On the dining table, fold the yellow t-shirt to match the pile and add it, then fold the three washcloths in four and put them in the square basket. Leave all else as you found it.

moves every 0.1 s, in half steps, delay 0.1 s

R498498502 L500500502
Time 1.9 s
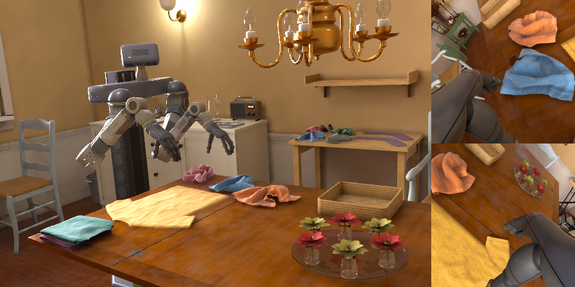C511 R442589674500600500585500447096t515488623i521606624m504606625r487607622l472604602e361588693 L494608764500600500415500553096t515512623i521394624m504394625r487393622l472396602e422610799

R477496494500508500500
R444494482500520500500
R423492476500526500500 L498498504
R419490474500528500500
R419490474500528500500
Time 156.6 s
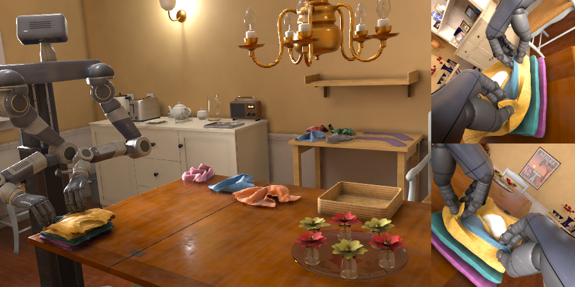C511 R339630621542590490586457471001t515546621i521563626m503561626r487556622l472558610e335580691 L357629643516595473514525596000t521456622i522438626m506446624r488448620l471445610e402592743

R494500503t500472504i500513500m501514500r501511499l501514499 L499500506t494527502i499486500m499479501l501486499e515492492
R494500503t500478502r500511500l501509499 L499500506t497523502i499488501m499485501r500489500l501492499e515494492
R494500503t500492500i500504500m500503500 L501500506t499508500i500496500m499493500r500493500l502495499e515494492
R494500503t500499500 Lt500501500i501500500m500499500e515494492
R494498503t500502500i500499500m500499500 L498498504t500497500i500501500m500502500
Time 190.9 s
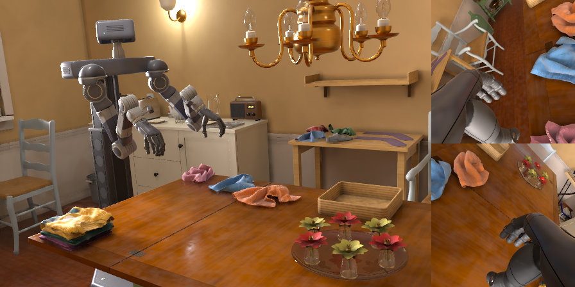C511 R428590708500600500581500441060t515509625i521584626m504584625r487585622l472587609e380594765 L490590788500600500402500521059t515490625i521416626m504416625r487415621l473413609e464582855

B486561501
B487559500
B488555500
B488551501
B489547501
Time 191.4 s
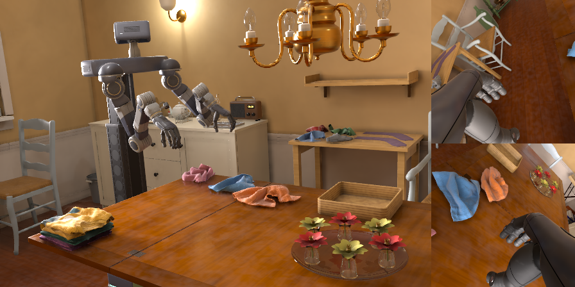C511 R442590739500600500581500441060t515509625i521584626m504584625r487585622l472587609e394594796 L503590819500600500402500521059t515490625i521416626m504416625r487415621l473413609e478582886

B490543500
B492538500
B493533501
B494528501
B495522500
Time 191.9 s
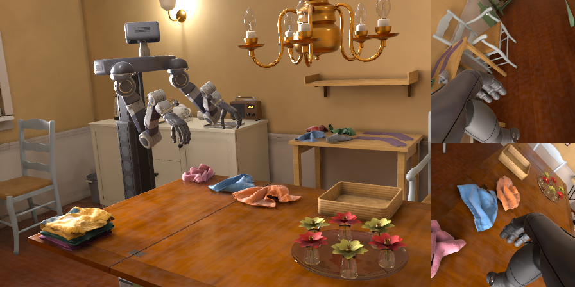C511 R451590760500600500581500441060t515509625i521584626m504584625r487585622l472587609e404594818 L512590839500600500402500520059t515490625i521416626m504416625r487415621l473413609e487582908

B496516500
B497510500
B499505500
hold
hold
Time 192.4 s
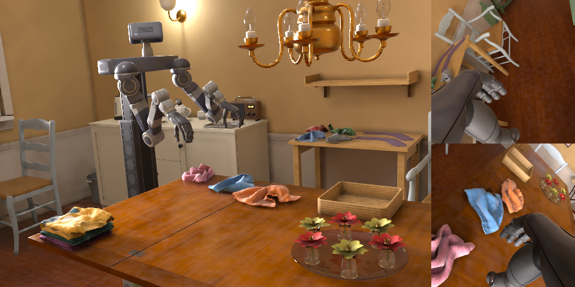C511 R453590766500600500581500441060t515509625i521584626m504584625r487585622l472587609e407594825 L515590845500600500402500520059t515490625i521416626m504416625r487415621l473413609e490582915

hold
hold
hold
B500501498
B502506492
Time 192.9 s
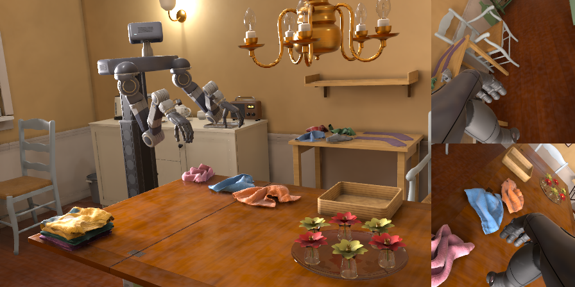C511 R453590765500600500581500441060t515509625i521584626m504584625r487585622l472587609e407594825 L515590845500600500402500520059t515490625i521416626m504416625r487415621l473413609e490582915

B506515481
B510524469
B513532458
B516538449
B519544441
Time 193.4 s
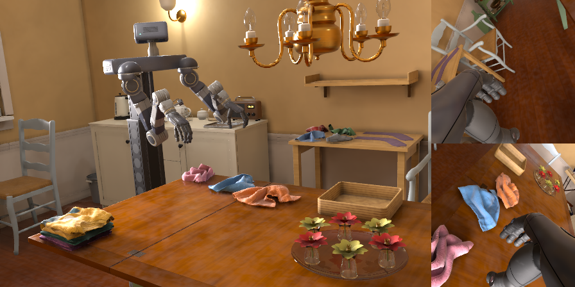C511 R452590766500600500574500433060t515509625i521584626m504584625r487585622l472587609e413594830 L522590838500600500405500531059t515490625i521416626m504416625r487415621l473413609e503582912

B521549434
B523553429
B525555426
B526556424
B525556423
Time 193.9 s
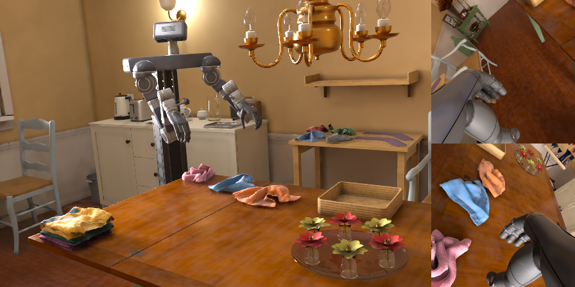C511 R452590769500600500553500415060t515509625i521584626m504584625r487585622l472587609e429594841 L538590821500600500416500555059t515490625i521416626m504416625r487415621l473413609e538582897

B524555425
B524553429
B522549434
B519544441
B516538449
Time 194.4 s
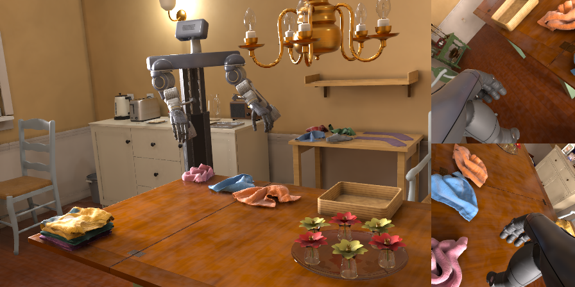C511 R452590772499600500528500404060t515509625i521584626m504584625r487585622l472587609e450594847 L549590798500600500435500576059t515490625i521416626m504416625r487415621l473413609e570582871

B513531458
B509523468
B506515479
B503507491
B502504496
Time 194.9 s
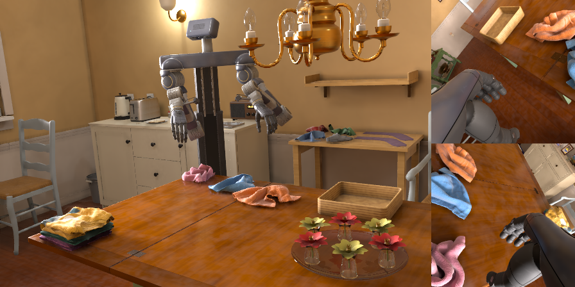C511 R452590773499600500516500401060t515509625i521584626m504584625r487585622l472587609e461594848 L552590787500600500445500583059t515490625i521416626m504416625r487415621l473413609e583582854

B503508492
B507516484
B511524476
B515531469
B518538463
